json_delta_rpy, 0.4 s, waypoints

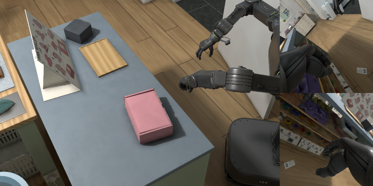R 443 -179 802, 0 0 -100, 91 42 0, 51, tips 13 8 105, 20 71 106, 5 71 106, -8 34 55, -18 33 50. L 505 90 802, -1 -1 -100, -57 82 0, 9, tips 13 -28 105, 18 -50 105, 3 -49 106, -10 -50 102, -23 -52 92. Base. Camera 454 1265 2089, 17 -64 -75, -98 -21 -5

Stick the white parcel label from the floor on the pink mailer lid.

{"right": {"position": {"x": -0.5, "y": 0.2, "z": -104.5}, "thumb": {"thumb_x": 0.1, "thumb_y": -0.1, "thumb_z": 0.0}, "middle": {"middle_x": -0.2, "middle_y": -0.2, "middle_z": 0.2}, "ring": {"ring_x": 0.0, "ring_y": 0.1, "ring_z": -0.4}, "little": {"little_x": 0.6, "little_y": 0.1, "little_z": -0.7}}, "left": {"position": {"x": 0.0, "y": 0.2, "z": -104.4}, "thumb": {"thumb_x": -0.2, "thumb_y": 0.6, "thumb_z": 0.0}, "index": {"index_x": 0.0, "index_y": 0.0, "index_z": -0.2}, "middle": {"middle_x": 0.8, "middle_y": -0.6, "middle_z": -0.5}, "ring": {"ring_x": 0.0, "ring_y": -0.3, "ring_z": 0.0}, "little": {"little_x": 0.2, "little_y": -0.7, "little_z": -0.1}}, "base": {"forward": 0.1, "left": 0.1, "turn_left": 0.0}}
